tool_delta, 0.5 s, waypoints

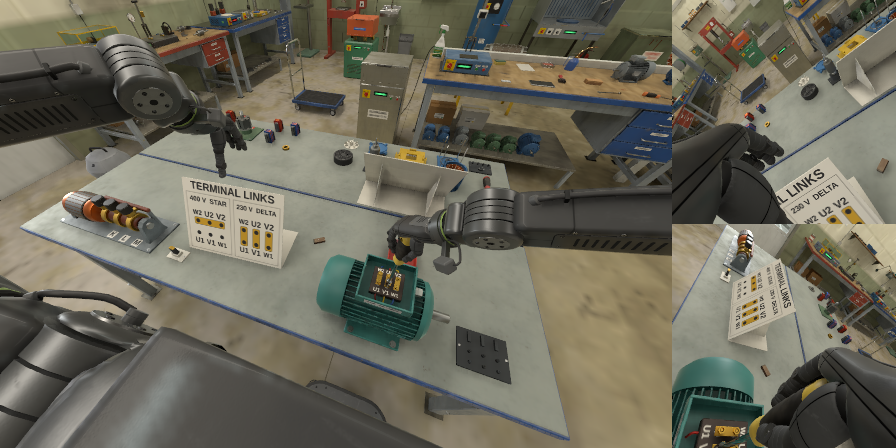R 140 408 264, -1 100 -2, -66 1 75, 19, tips 17 23 104, 17 52 105, 4 56 105, -11 46 100, -23 50 92. L -219 275 413, 0 100 0, -12 0 -99, 81, tips 13 10 103, 18 -89 104, 3 -90 105, -11 -90 102, -24 -88 86. Base. Camera 802, 0 77 64, 100 0 0

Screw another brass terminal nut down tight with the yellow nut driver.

R495506501496499626485t499526490i499490497m500486495r501497499 L502500499500500500500 B500500500
